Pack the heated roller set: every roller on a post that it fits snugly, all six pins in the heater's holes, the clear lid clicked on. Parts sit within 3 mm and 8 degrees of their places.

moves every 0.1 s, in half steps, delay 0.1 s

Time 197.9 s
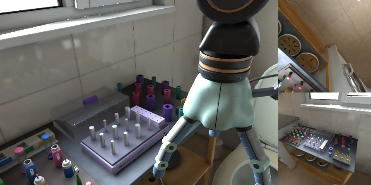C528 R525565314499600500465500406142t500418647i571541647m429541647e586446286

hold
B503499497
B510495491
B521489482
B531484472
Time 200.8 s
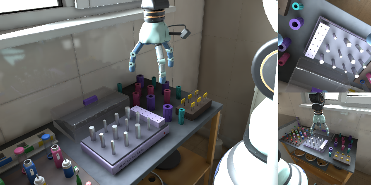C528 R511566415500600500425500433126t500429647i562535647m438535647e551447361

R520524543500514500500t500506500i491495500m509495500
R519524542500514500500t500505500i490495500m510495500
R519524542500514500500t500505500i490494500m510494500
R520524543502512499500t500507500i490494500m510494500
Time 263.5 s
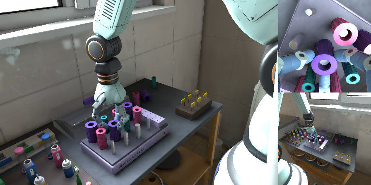C528 R476603395500600500427500569036t500473646i523512645m478513645e517466374

hold
R499482498
R501462504
R511456529
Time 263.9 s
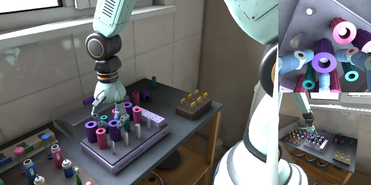C528 R476599396500600500427500569037t500473646i523513645m477513645e519464373

R521464560t500499501i502502501m498502501
R529484585501500502500t500502500i497499500m503499500
R533502600t500501501i499500502m500500502
R534510604503500500500t500505498i494497498m506497498
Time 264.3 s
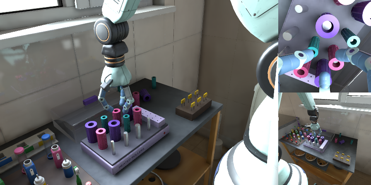C528 R481595413499600500427499569035t500474646i522513646m478513646e524464379

R537510604t500499501i501501501m499501501
R536508603503500500500t500499500i501501500m499501500
R534510604t500498501
R534510604504500499500
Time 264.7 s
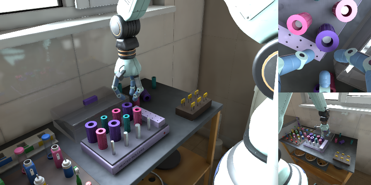C528 R489597435499600501427498569036t500474646i522513646m478513646e527469390

R536510603
R537510604504500502500
R536510606504502502500
R536510603
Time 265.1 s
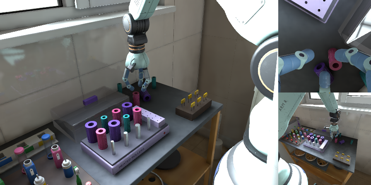C528 R497599458498600503428497569036t500474646i522513646m477513646e530477401

R536510603504500499500
R534510604
R534510604504500502500
R536510606504500502500
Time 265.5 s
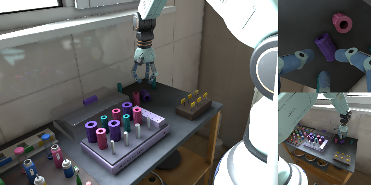C528 R505601481498600505428496569036t500474646i522513646m477513646e534489413

R536510603
R533510600504500499500
R530512592
R521520563
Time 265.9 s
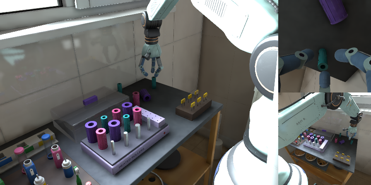C528 R512604503499600506428495569036t500474646i522513646m477513646e538506423

R512528534
R502518512
R500506503
R498498501501500502500
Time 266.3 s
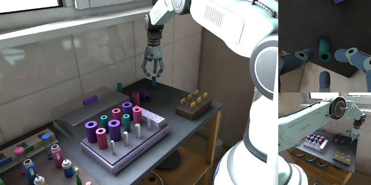C528 R514607507498600507428494569036t500474646i522513646m477513646e539513426

R500500500501500502500
R500500500
hold
R500502500i501500500m499500500
R500512500t500504499i495497499m505497499
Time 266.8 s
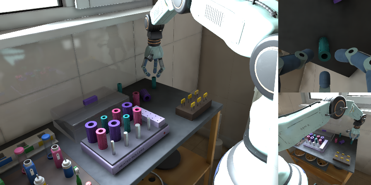C528 R514607508498600507428493569036t500474646i522513646m477513646e539513426

R500524500t500504500i497498500m503498500
R498528501t500511500i491494500m509495500
R500528500t500502500i499499500m501499500
R500516500t500507497i491495496m509495496
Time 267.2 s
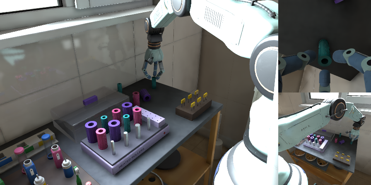C528 R514612508498600507428494569024t500481646i517510646m482510646e539516427

Rt500504500i496498500m503498500
R500500500t500503501i498499501m502499501
Rt500501500i498499500m502499500
R500500500t500506496i490494494m510494494
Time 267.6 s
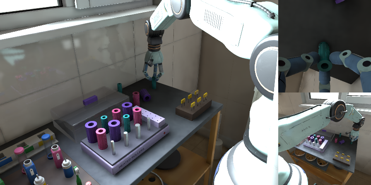C528 R514614508498600507428493569019t500483647i515509646m484509646e539516427

R500486500t500512492i483490488m518490488
R497464497
R497438487m516491491
R493420472i485492491
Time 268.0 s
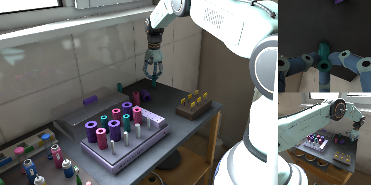C528 R513608507498600507428493569016t500484645i513507644m486508644e539510425

R485422447
R477440425
R474460410
R472478404
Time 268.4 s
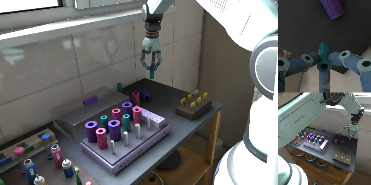C528 R510593494498600508428493569016t500484645i513508644m486508645e537489415

R471486399497500500500
R470490398
R471490399
R471490399
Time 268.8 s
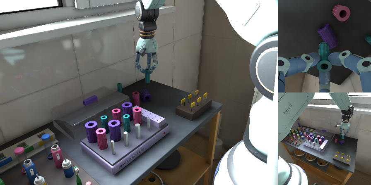C528 R503591472498600507428493569016t500484645i513508644m486508645e535475402

R471490399497500500500
R472490401
R471488399
R471488402497500500500
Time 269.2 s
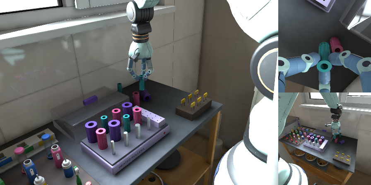C528 R497588450498600507428493569016t500484645i513508644m486508645e533466390

R469490401
R471490399
R471490402
R471490399497500500500
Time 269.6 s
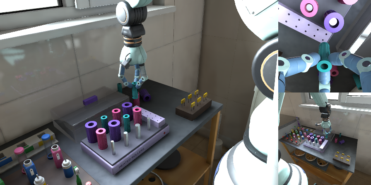C528 R491586428498600506428494569016t500484645i513508644m486508645e532459379

R472490401
R469488401
R469488401
R471490399
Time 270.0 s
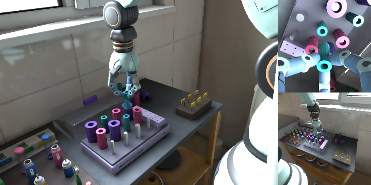C528 R484584406498600506428494569016t500484645i513508644m486508645e532455368

R472490401497500500500
R472492404
R474508412
R477524425
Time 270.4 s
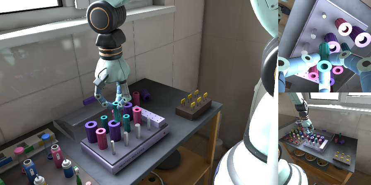C528 R478582384498600505428495569016t500484645i513508644m486508645e531453361

R485534457
R494534484
R500522497
R500510500
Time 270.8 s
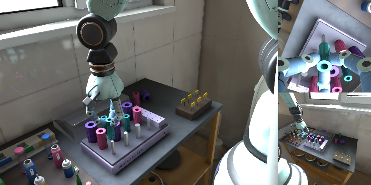C528 R476589376498600505428495569016t500484645i513508644m486508645e526455360

hold
R500500500
hold
hold
R498506501499500498500t500511495m516491490
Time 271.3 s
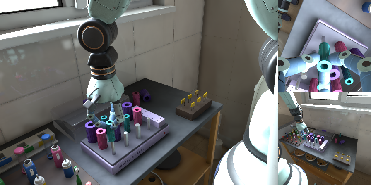C528 R476589376498600504428495569016t500484645i513508644m486508645e526456361

R498512501499500496500
R501518502
R500524500
R500538500
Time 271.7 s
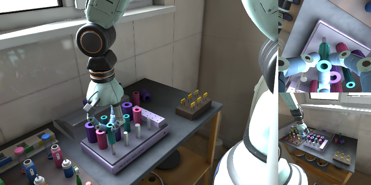C528 R476593376500600504428497569016t500483645i513507644m486508644e522458362

R500550500t500509496i489494494m512494493
R500546500t500503499i496498498m504498498
R500534500t500499500i501501500m499500500
R500518500t500499500m499501500
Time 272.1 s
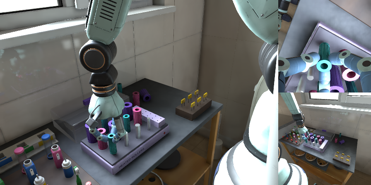C528 R476603376500600504428497569018t500483645i514508645m485508645e516463364

hold
hold
hold
R500484500m501499500
R501468504
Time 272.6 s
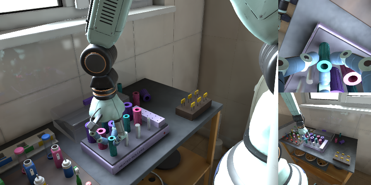C528 R476603376500600504428497569020t500482645i515509645m484509645e516463364

R501456523m501499499
R498454548500500503500t500496499i503501499m498501499
R496472576501500507500t500497499m497502500
R497492596501500507500i504502501m496503501
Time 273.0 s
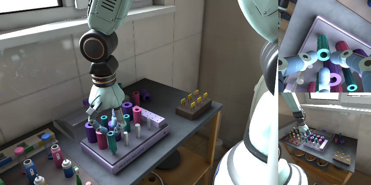C528 R475594384498600504428496569022t500479645i516509644m484509644e523459366

R496502602502500506500t500497501i504503502m496503502
R498504601502500506500t500497501i504503502m496503501
R499506602501500507500m497502501
R498504601501500507500t500498501i502501501m498501501
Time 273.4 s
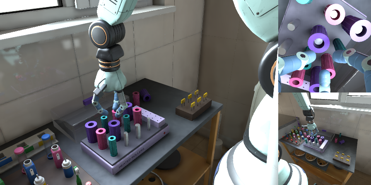C528 R475594406493600504428492569032t500475646i521512646m480512646e523463376

R496504602504500507500
R496504602504500507500
R496504602501500507500m499500500
R498504603501500507500
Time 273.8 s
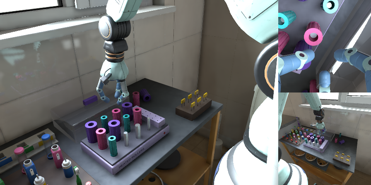C528 R474595428488599505428488569035t500474646i522512646m478513647e523469387

R498504601504500507500
R499504602504500507500
R496504602504500507500
R496504602501500507500
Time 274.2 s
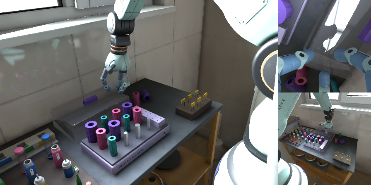C528 R473596451483598506429484569036t500474646i522512646m477513646e524477398

R498504601501500507500
R498504603504500507500
R496504602504500507500
R497506599502500509500
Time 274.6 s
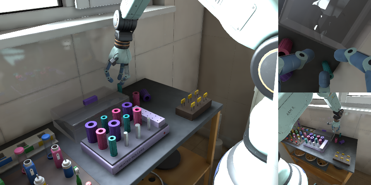C528 R472597474478597506430480568036t500474646i522512646m477513646e525490409

R498522588
R498536569502500506500
R498542541
R498536517
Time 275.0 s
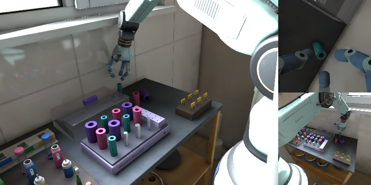C528 R472602491473596506431476568036t500474646i522512646m477513646e525506418

R500522503
hold
hold
hold
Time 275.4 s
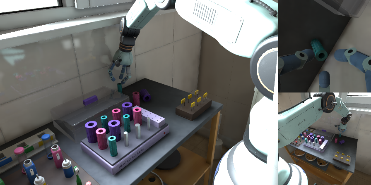C528 R471606492473596507431476568036t500474646i522512646m477513646e525508418

R500516500t500502499i497499499m503499499
R500532500t500506498i492496497m508496497
R500538500t500510500i491495500m509495500
R500536500t500510501m508495501
